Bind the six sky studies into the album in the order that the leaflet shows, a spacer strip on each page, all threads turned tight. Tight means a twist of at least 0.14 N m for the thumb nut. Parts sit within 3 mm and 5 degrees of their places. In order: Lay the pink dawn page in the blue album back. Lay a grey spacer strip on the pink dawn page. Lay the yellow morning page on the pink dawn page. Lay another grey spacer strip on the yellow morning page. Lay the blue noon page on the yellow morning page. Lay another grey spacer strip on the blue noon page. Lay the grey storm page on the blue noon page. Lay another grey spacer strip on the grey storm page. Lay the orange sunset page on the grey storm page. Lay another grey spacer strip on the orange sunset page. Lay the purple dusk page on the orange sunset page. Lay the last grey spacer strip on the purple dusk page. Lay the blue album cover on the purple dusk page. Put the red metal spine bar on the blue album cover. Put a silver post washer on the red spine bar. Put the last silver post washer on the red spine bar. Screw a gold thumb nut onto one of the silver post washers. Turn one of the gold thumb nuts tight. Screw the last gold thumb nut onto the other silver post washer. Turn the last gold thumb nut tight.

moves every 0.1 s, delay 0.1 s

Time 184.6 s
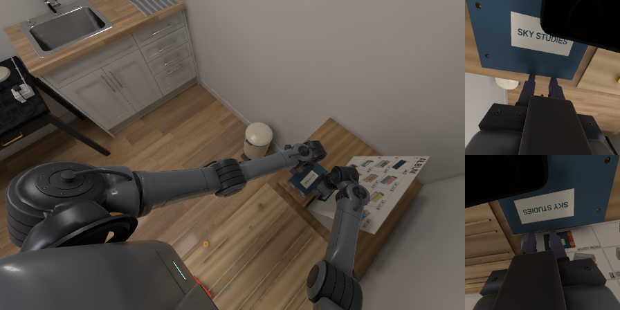C566 R597700295500600500574500567030e558623219 L575700319499600502427501432030e495620285 E547566

hold
R497493503 L502493497
R496487502 L501487496
R492489499 L497489493
R488495495 L493495489
R486499493 L491499488
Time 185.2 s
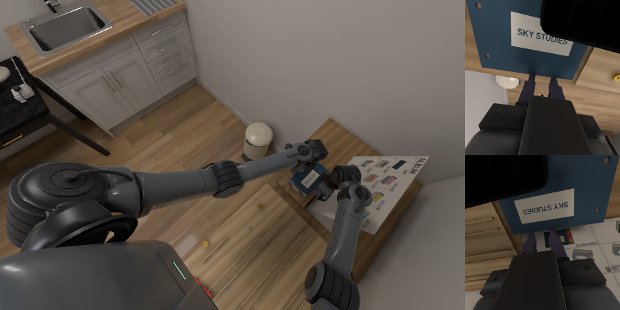C566 R597697295501600500574499567030e556626217 L575697319499600502427501432030e492623284 E547566

R488500494 L493500489
R490499497 L495499491
R492499498 L497499493
L499499495
R496500502
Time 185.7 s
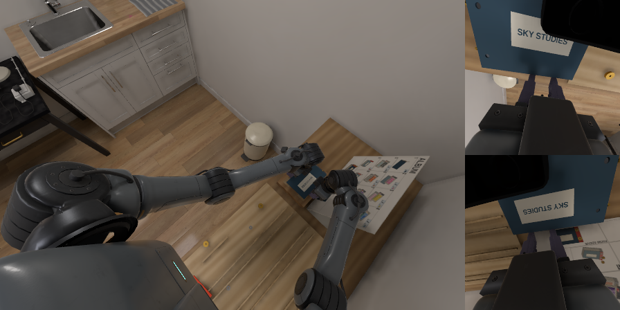C566 R592696290500600500574500568030e552631213 L570696315499600502427501432030e486630281 E547566

hold
hold
hold
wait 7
R504500509 L509500503
R510501514501499500500 L515501508
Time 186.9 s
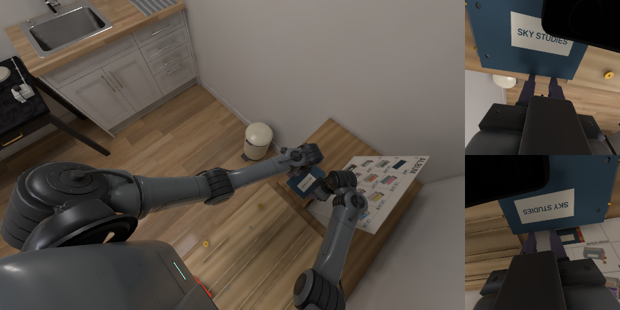C566 R592696290500600500574500568030e551631213 L569696314499600502427501432030e486630281 E547566

R514501517 L519501510
R511502514 L516502508
R505504509 L510504503
R500505505 L505505499
R497504503
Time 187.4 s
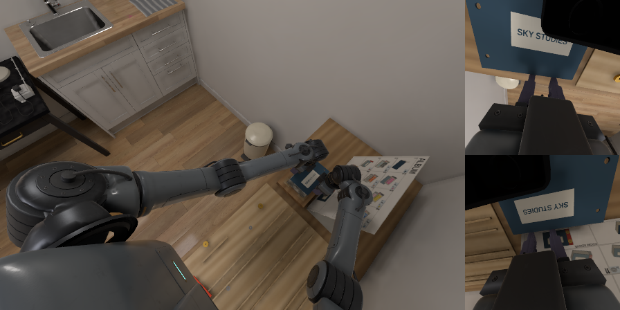C566 R598700294501600500574500567030e557625218 L576700318499600502426501433030e495622286 E547566

hold
L503499498
hold
hold
R497501503501499501500 L502501498
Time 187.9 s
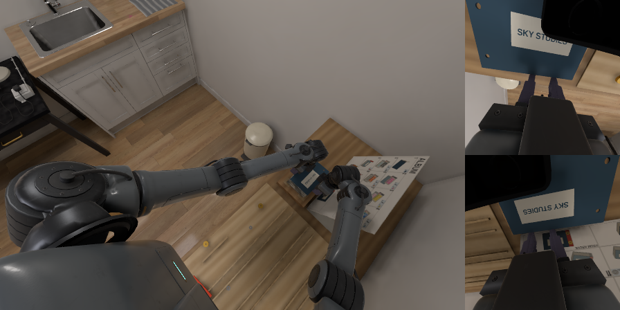C566 R598699295501600500573499568030e558623219 L576699320499600502427501432030e495619286 E547566

R498502504 L502502498499499499500
R498502504 L502502498
R497502503 L502502498
R497502502 L502502497
R497503503 L502502497
